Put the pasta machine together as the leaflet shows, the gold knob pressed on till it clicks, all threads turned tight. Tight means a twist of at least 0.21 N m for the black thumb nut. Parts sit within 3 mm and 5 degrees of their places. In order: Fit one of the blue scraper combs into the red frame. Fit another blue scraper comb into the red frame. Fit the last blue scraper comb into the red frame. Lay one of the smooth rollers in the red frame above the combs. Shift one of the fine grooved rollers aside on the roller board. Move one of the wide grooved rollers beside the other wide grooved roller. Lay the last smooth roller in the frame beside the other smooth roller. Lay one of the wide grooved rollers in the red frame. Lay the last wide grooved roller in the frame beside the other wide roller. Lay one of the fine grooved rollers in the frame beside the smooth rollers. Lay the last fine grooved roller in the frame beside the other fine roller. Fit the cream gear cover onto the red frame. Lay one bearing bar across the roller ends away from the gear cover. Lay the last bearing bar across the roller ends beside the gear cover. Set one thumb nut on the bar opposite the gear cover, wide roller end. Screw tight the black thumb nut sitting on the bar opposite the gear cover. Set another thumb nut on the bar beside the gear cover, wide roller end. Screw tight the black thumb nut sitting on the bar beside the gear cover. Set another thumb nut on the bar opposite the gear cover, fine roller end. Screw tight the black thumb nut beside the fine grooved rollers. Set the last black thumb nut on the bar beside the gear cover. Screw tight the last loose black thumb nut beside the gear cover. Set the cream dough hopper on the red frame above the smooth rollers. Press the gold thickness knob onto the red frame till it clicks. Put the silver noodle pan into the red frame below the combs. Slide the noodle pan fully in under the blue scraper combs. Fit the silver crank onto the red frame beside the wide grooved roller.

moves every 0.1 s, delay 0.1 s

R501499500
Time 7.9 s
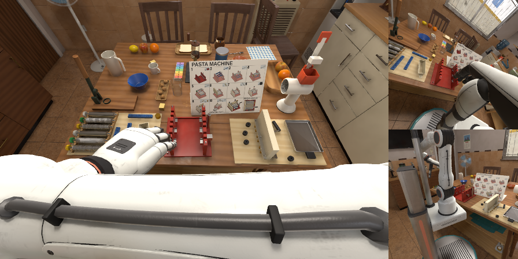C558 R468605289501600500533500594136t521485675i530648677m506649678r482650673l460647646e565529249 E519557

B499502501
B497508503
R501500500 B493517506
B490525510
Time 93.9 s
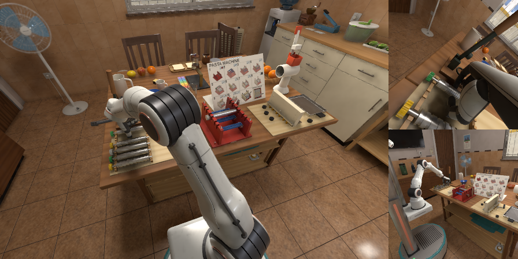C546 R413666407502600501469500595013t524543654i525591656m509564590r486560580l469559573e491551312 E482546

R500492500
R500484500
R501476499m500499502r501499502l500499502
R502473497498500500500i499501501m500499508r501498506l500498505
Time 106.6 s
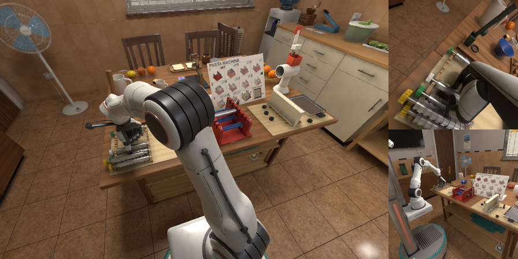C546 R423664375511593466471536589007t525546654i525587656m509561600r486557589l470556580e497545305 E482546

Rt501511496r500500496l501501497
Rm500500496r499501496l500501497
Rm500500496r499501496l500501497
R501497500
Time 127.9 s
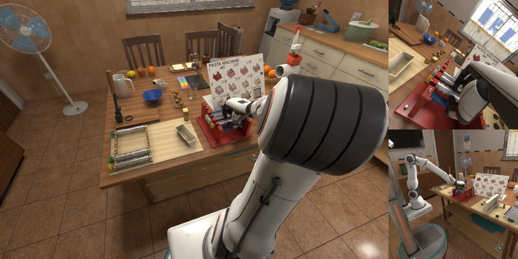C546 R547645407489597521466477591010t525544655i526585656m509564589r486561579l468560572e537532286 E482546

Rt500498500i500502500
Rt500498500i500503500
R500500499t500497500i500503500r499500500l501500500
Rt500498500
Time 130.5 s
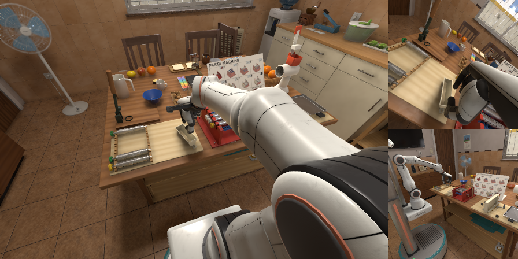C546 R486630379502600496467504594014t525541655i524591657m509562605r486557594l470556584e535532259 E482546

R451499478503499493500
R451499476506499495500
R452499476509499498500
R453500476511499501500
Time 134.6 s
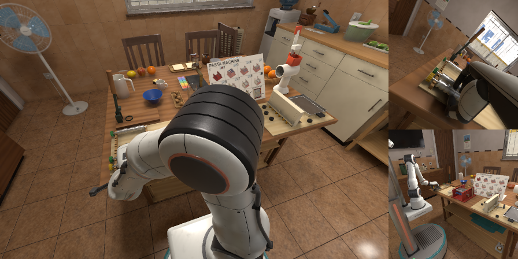C546 R429665356489593534471464589009t525544655i525589657m509561605r486557594l470556584e509534282 E482546

Rt500503498i500496498m500500499r500500499l500500499
Rt500507496i501492496m500500496r500500496l501500496
Rt501511495i502489495m500500495
Rm500500495r500500496l501501496
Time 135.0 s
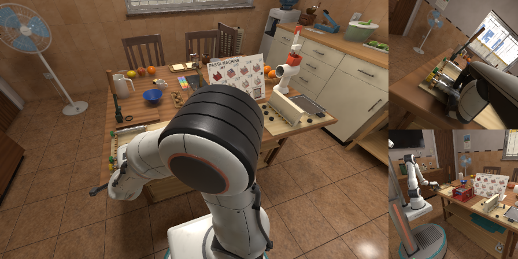C546 R429665356490593534471464589008t525545654i525587656m509561601r486557590l470556581e509535282 E482546

Rt501511496i502489495m500500495r500500496l501501496
Rm500500496r500500496
Rm500500496r500501496l500501497
R500498500m500500496r500501496l500501497
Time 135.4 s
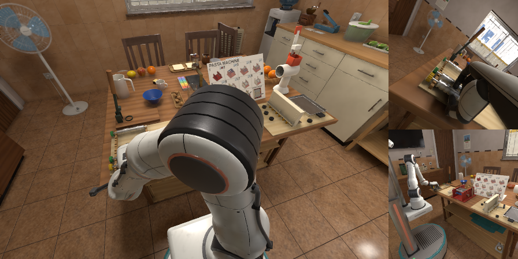C546 R429665356489593534471464589008t525545654i525587656m509561596r486557586l470557577e509535282 E482546

R501490500m500500496r500501496l500501497
R501479500m500501496r500501496l500501497
R504471501
R508467503m500502498r499502498l500501498
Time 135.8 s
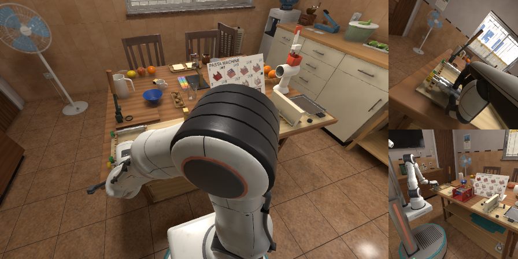C546 R430658357489593534471464589008t525545654i525587656m509562591r486558581l469559573e515533279 E482546

R515460505
R521455507501500501500
R526454508m500501499r500502499
R527459509501500499500
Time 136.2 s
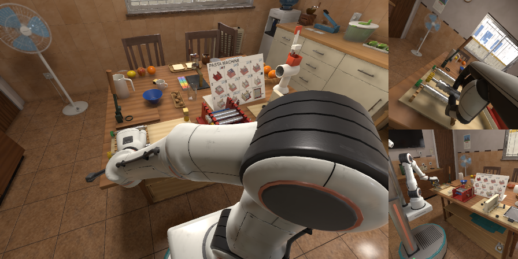C546 R439637360488593535471463588009t525545654i525587656m509564589r486561580l469559572e534531270 E482546

R525468510499500495500
R522478510496500491500
R521484511493500488500
R523488512491500487500
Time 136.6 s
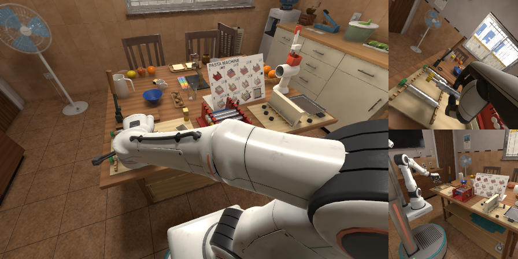C546 R449629364499596530467472590009t525545654i525587656m509564589r486561579l469559572e543532264 E482546

R528491514490500488500
R535493516488500489500
R543496518487501493500
R548498521487501497500
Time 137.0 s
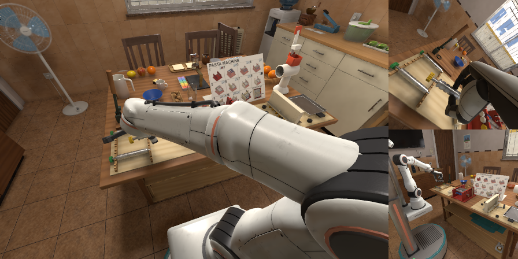C546 R465627370513598511464494593009t525545654i525587656m509565589r486561579l469559572e541532262 E482546

R550498521488501501500
R551498520489502505500
R551498519491503509500
R549499518494503511500
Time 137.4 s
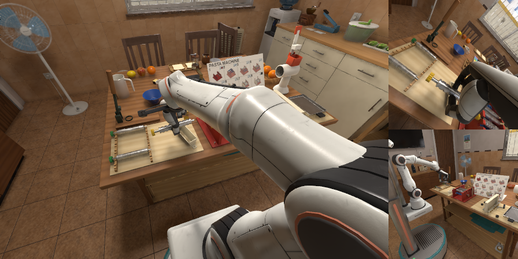C546 R488626378502600492467508594009t524545654i525587656m509564589r486561579l469559572e536532259 E482546

R548499517499503512500
R549499516503504513500
R549500514506504512500
R546500513509503510500
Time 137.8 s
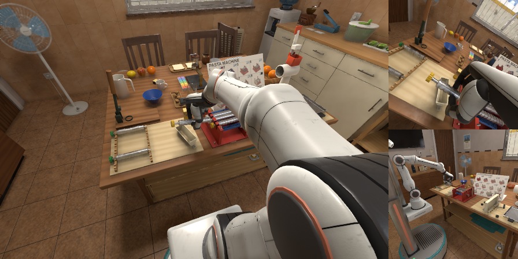C546 R506626385484599496471499596009t524545654i525587656m509565589r486561579l469559572e531532259 E482546

R543500512513503508500
R539500510515502506500
R535501508516501503500
R530501507517501500500
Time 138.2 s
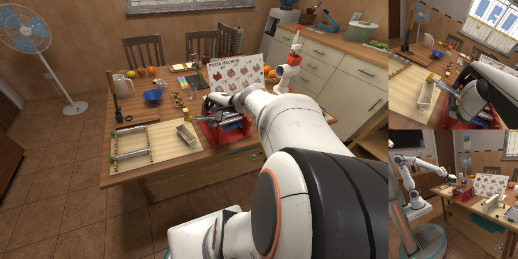C546 R524626391473594521474473593009t524545654i525587656m509565589r486561579l469559572e527532260 E482546

R527502506517501498500
R529503507516501497500
R533507509515500496500
R538514512514500495500
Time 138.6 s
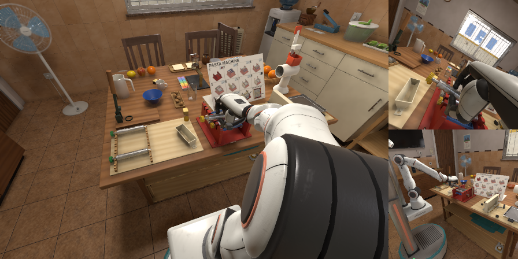C546 R536627396477588541474454585009t524545654i525587656m509565589r486561579l469559572e527532264 E482546

R539518512512500495500
R530515510508500497500
R519509507504500499500
R508504503
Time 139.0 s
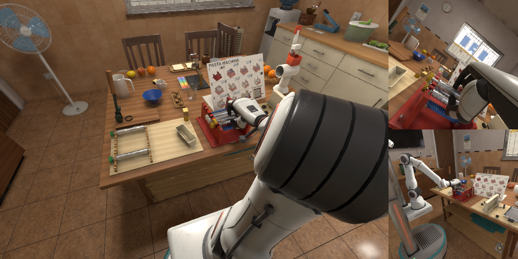C546 R550634401480583552472444578009t524545654i525587656m509565589r486561579l469559572e534531277 E482546

hold
hold
hold
hold
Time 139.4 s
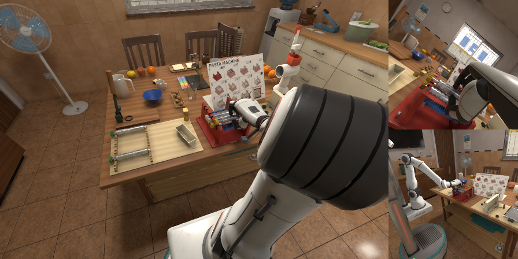C546 R550634401481583552472444578009t524545654i525587656m509565589r486561579l469559572e535531278 E482546

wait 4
R499499499
hold
R499499499
hold
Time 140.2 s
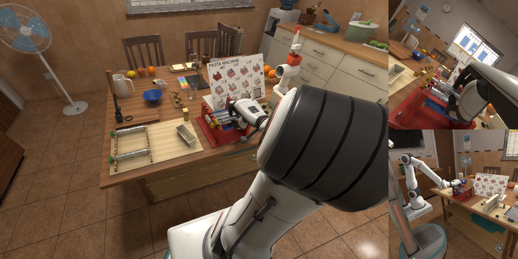C546 R550634401481583552472444578009t524545654i525587656m509564589r486561579l469559572e534531277 E482546

hold
R499506500
R499512500500500501500
R499516500
R500518500
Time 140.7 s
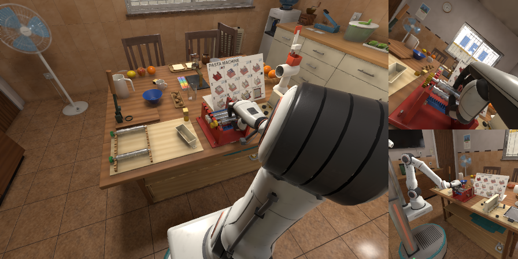C546 R550638401480583552472444578009t524545654i525587656m509565589r486561579l469559572e537532281 E482546

R499516500
R499514499
R500511499
R501508499
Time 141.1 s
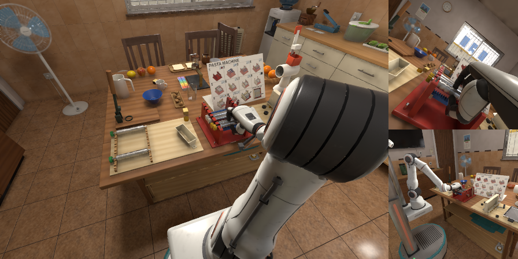C546 R549645401480583552472444578009t524545654i525587655m509565589r486561579l469559572e540533286 E482546

R500505499
hold
hold
R500499500500500500500
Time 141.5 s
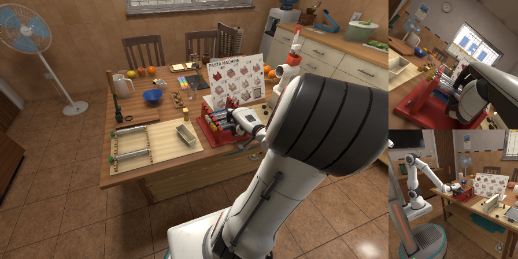C546 R549645401479582553473443578009t525545654i525587655m509565589r486561579l469559572e540533287 E482546

hold
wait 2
R500499500500500500500
hold
hold
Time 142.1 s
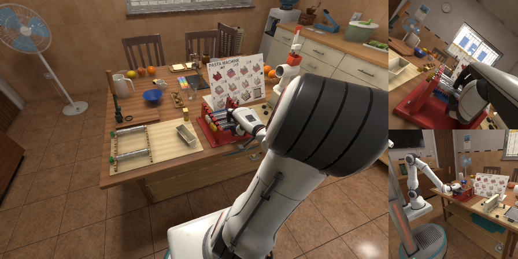C546 R549645401479582553473443578009t525545654i525587655m509565589r486561579l469559572e540533286 E482546

hold
Rt501508497i501493498
Rt500502499i500498499
Rt500499500i500501500
R500500500t500499500i500501500
Rt500499500i500502500
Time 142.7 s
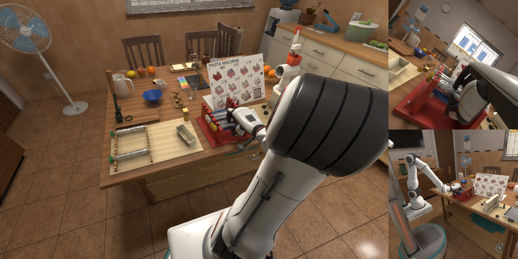C546 R550645401479582553473443578012t525543655i525588655m509565589r486561579l469559572e540533287 E482546

Rr501500500l499500500
hold
Rt500500499
Rr499500500l501500500
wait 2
R501495495498500498500i499501500
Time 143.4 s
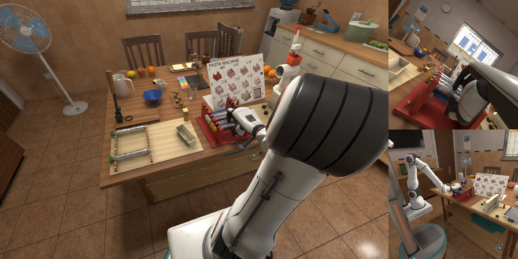C546 R550645401479582553473443578013t525542654i525589655m509565589r486561580l468559572e540533286 E482546

R502488491497499498500
R501474491m500498505r500498503l501499502
R499464494499500500500t500500501i500501501m500499508r500499505l501497508
R485467494495500500500m500499508r500495507l501498505
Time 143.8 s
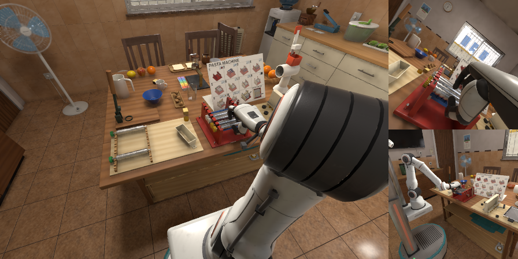C546 R549633397480584550472446579013t524542654i525590656m509563595r486560584l469557577e533531276 E482546

R469477493491500501500i500501501m500500509r500498508l501497505
R459488492488500501500m500499507r500499507l501498504
R458495491486500501500m500498505
R463497493484500501500m500500503r500500503l501500503
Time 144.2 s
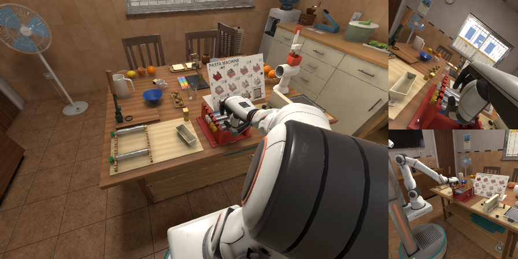C546 R532629393479592532472463589013t524542655i525591656m509561603r486557592l470554582e527532262 E482546

R469497495483500501500m500500502r500500502
R469498496483499500500l500501502
R466498495484499498500m500500501
R462498493487499495500
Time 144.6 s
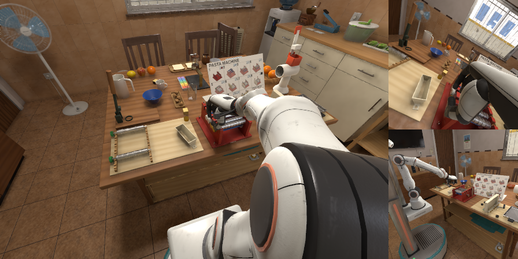C546 R519629390481598510471485594013t524542655i525591656m509562605r486557593l470555584e529532260 E482546

R458498491489498493500
R454498490492498492500l501500501
R452499489495499491500
R450499487498499491500
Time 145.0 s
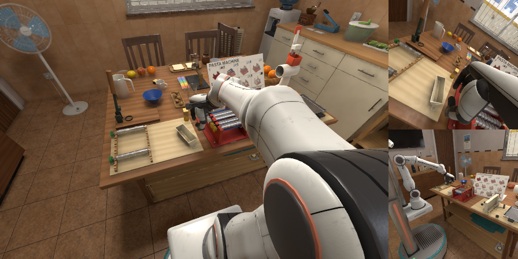C546 R500629385494600497468501595013t524542655i525591656m509562605r486557593l470555585e533532260 E482546

R448499486501498493500
R447499486504499495500
R448499485506500498500
R450500484507500502500
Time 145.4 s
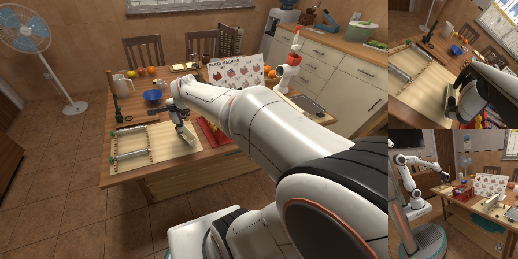C546 R478629379504600502467500594013t524542655i525591656m509562605r486557593l470555585e537532261 E482546

R451500484508500505500
R452500484506500506500
R451500486502500505500
R451500488497500502500
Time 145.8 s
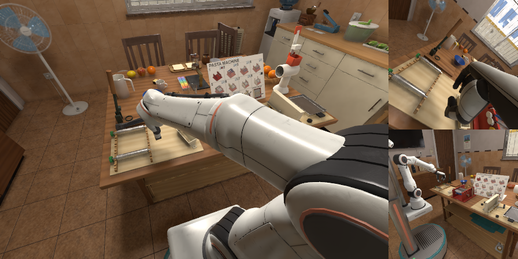C546 R455629373499599511468489594013t524542655i525591656m509562605r486557593l470555585e537532265 E482546

R450501488494500500500
R450504488493500499500
R451510488493501499500
R462523491494500500500
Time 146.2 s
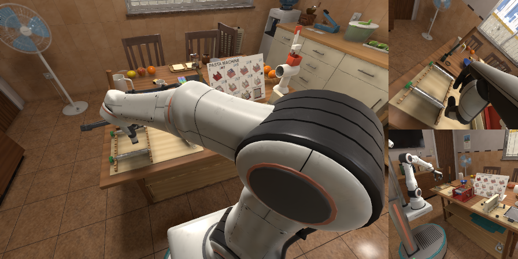C546 R431632367502600501469500595013t524542655i525591656m509562605r486557593l470555585e525531277 E482546

R477538494496500500500
R491547497
R499547499
R502541499
